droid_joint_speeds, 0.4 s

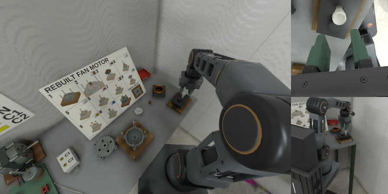R joints 5 -4 116 0 68 7, 398 -29 127, 0 0 -100, -20 -98 0, 34. Torso joints 350. Base. Camera 15 169 551, 62 2 -79, 4 -100 0

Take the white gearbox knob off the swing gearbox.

[0.00, 0.03, 0.01, 0.00, -0.04, 0.00, 0.64, 0.000, 0.000, 0.000, 0.000]
